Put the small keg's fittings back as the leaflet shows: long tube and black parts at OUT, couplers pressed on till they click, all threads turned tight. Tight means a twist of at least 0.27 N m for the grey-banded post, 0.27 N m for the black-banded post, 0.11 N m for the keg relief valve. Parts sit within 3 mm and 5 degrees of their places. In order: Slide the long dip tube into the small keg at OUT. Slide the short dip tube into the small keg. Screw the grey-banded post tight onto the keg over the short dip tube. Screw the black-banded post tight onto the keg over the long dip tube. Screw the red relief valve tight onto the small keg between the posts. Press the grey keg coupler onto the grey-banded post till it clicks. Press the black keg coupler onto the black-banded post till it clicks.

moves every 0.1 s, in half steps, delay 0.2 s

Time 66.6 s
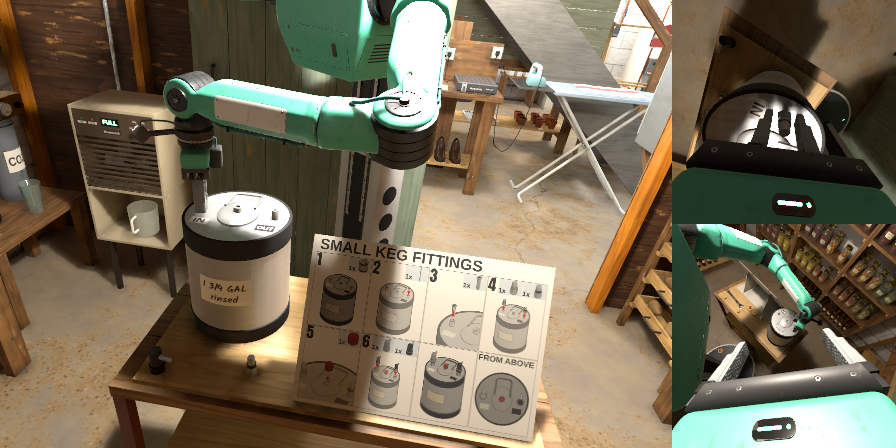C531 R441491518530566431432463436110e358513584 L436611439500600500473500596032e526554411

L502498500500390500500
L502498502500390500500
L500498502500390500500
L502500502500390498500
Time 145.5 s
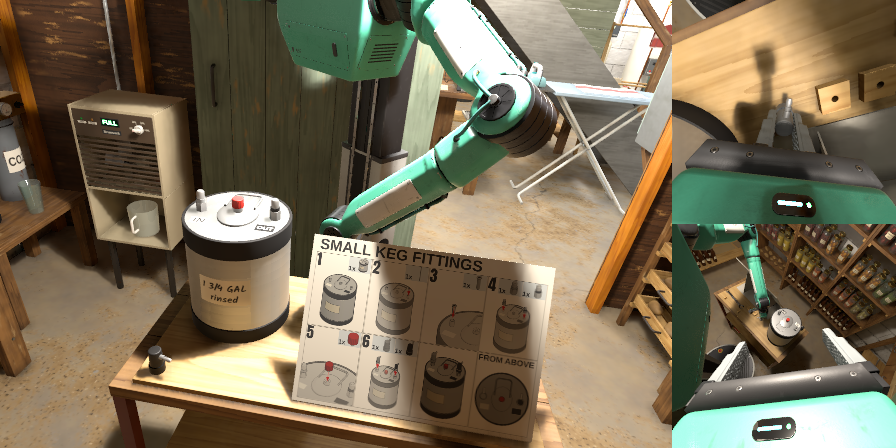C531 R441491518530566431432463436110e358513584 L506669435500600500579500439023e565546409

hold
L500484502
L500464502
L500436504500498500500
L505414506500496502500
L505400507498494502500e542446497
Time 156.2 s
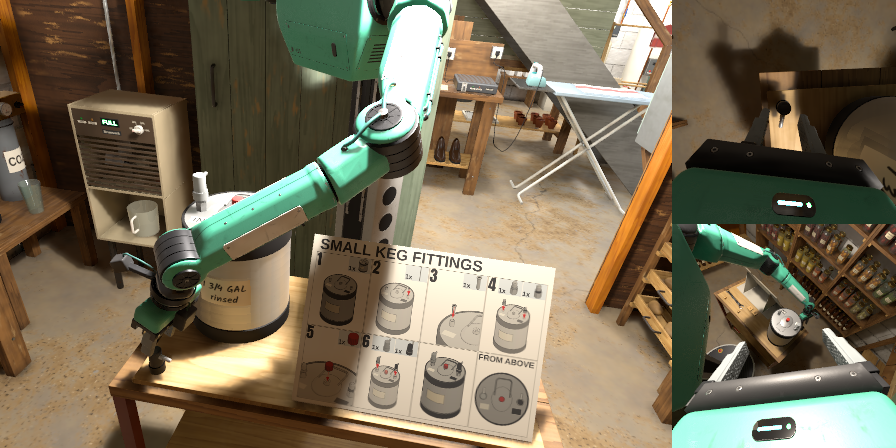C531 R441491518530566431432463436110e358513584 L426655392468594513538500592043e521560415

L500496502
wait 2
L498512502
L494530505
L489546509
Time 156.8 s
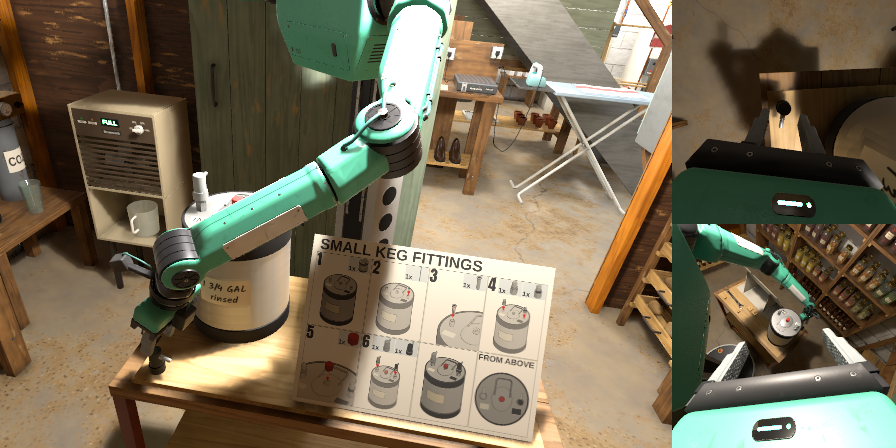C531 R441491518530566431432463436110e358513584 L426655392468594513538500592043e521560415

L489552507
L491542507
L496524504
L500508502
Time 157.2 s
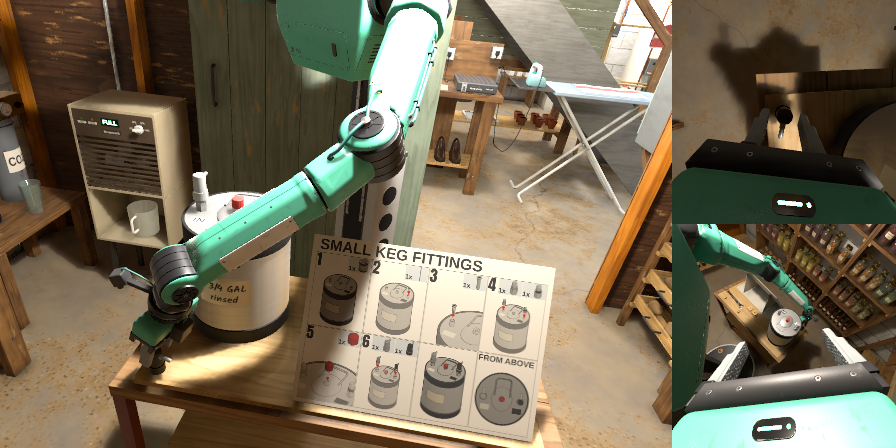C531 R441491518530566431432463436110e358513584 L424665393468594513538500592043e514565420

L502500502
hold
L500496502500500500460
L500496502500500500460
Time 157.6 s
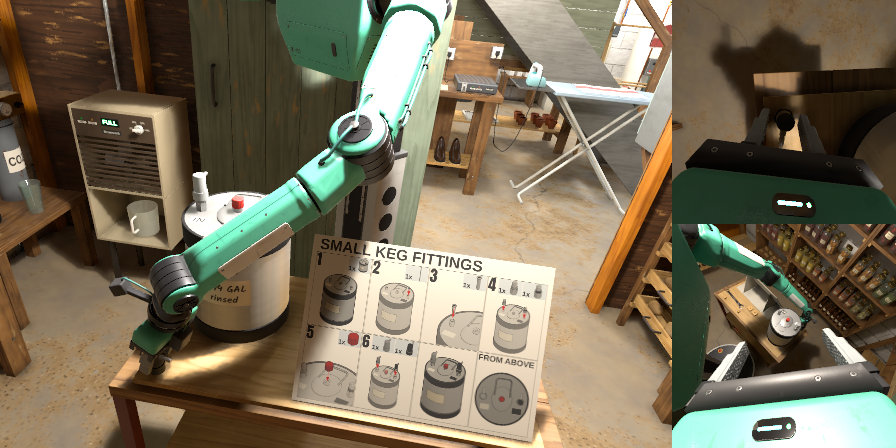C531 R441491518530566431432463436110e358513584 L423668393468594513538500592043e512567422

L502498502500500500470
hold
hold
hold
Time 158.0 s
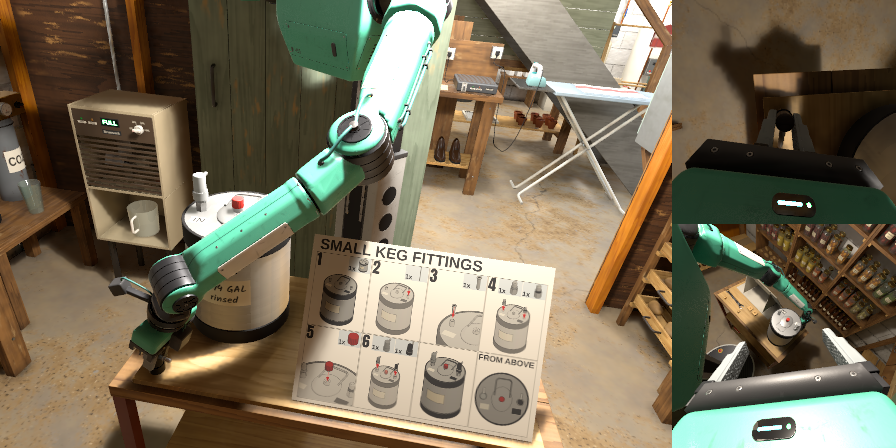C531 R441491518530566431432463436110e358513584 L423668393468594513538500592023e512567422

hold
L502482502
L502464500500498500500
L507436493498490498500
L515414490498480496500
L520400484498472496500
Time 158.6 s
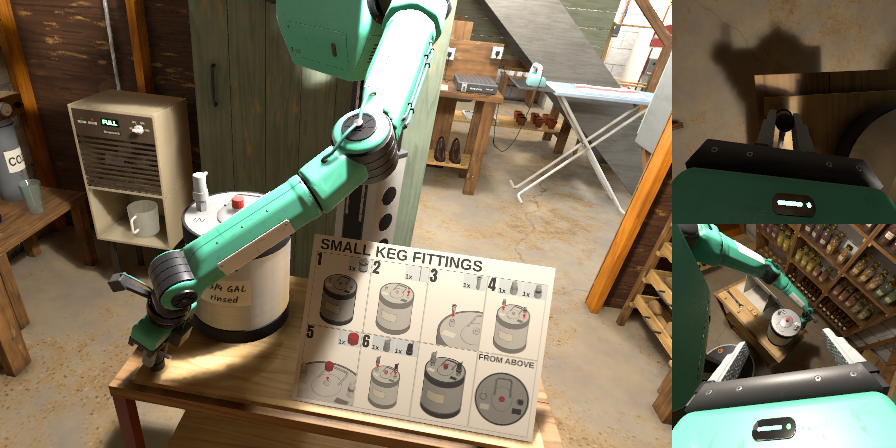C531 R440491518530566431432463436110e358513584 L423665393468594513538500593023e514566420

L524400479497466494500
L524398479497462494500
L526398483498460496500
L529400491498458496500
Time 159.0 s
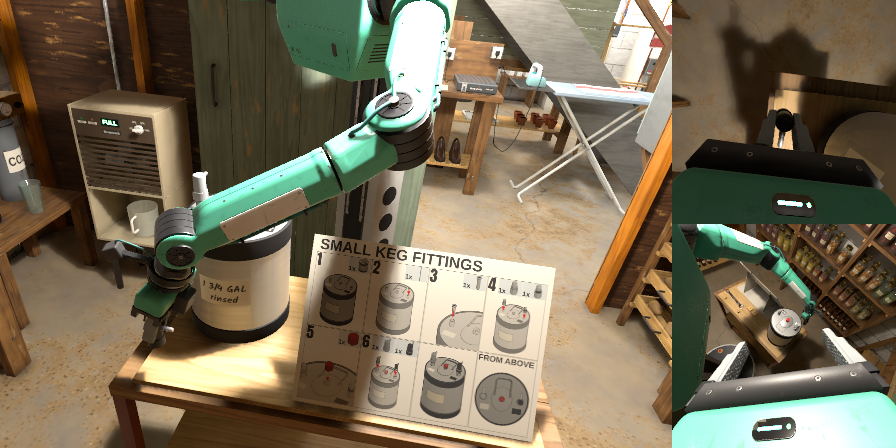C531 R441491518530566431432463436110e358513584 L427645389469595504518502598023e526554410

L534402498496454498500
L540404512496450500500
L545410525498446500500
L549418541500444502500
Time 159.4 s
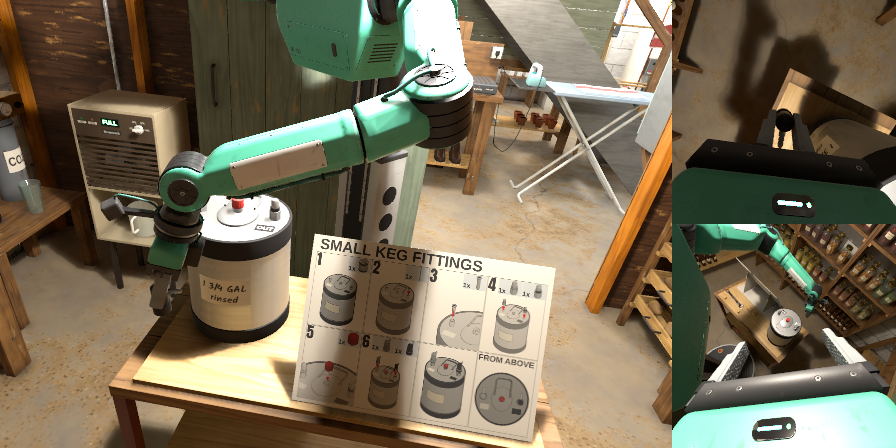C531 R441491518530566431432463436110e358513584 L433624386472596491486505599023e537542404

L550426553500442504500
L553436560500442504500
L554444566499444506500
L557452572499446506500e524486499
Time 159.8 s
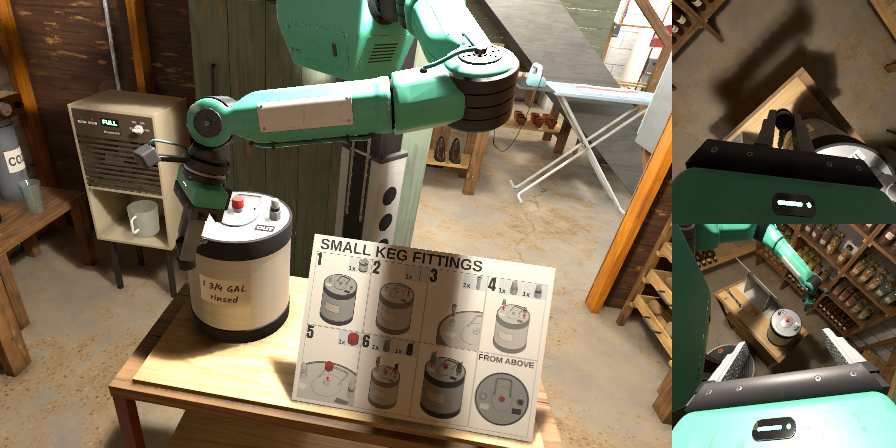C531 R441491518530566431432463436110e358513584 L443605394476595479446505584023e549535403

L557456578501446506500e516492500
L558462580502448504500e512500501
L560472584502450502500
L560482586504454500500
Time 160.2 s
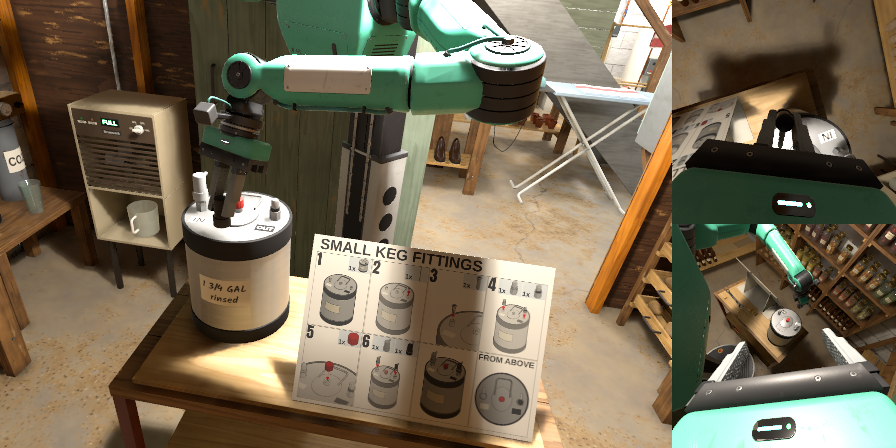C531 R441491518530566431432463436110e358513584 L455594409481593469417501555023e556533403

L558492586504458498500
L549506573504466496500
L539518558502474496500
L522522534502486498500
